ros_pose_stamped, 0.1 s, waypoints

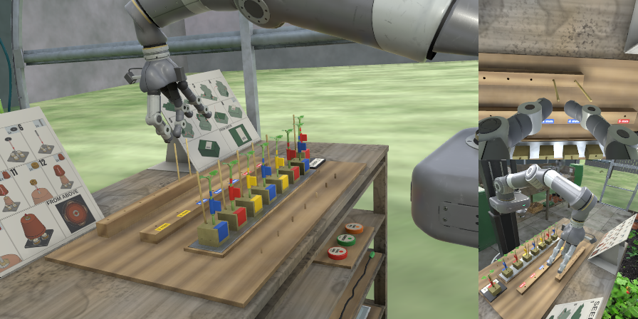R 808 -59 169, -2 -8 -100, 18 -98 8, 14, tips 0 -20 176, 30 124 157, 0 18 178, -30 122 159. Camera -17 679 381, 62 -74 -26, -78 -62 -8
pose: {position: {x: 0.8083, y: -0.0592, z: 0.1693}, orientation: {x: 0.995, y: 0.090, z: -0.012, w: 0.039}}
gripper: {position: 0.0144}
thumb: {thumb_x: 0.0000, thumb_y: -0.0197, thumb_z: 0.1755}
index: {index_x: 0.0303, index_y: 0.1244, index_z: 0.1572}
middle: {middle_x: 0.0000, middle_y: 0.0179, middle_z: 0.1778}
ring: {ring_x: -0.0303, ring_y: 0.1221, ring_z: 0.1593}

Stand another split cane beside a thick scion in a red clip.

pose: {position: {x: 0.8083, y: -0.0614, z: 0.1536}, orientation: {x: 0.995, y: 0.090, z: -0.010, w: 0.040}}
gripper: {position: 0.0148}
thumb: {thumb_x: 0.0000, thumb_y: -0.0200, thumb_z: 0.1764}
index: {index_x: 0.0303, index_y: 0.1246, index_z: 0.1576}
middle: {middle_x: 0.0000, middle_y: 0.0186, middle_z: 0.1785}
ring: {ring_x: -0.0303, ring_y: 0.1262, ring_z: 0.1555}
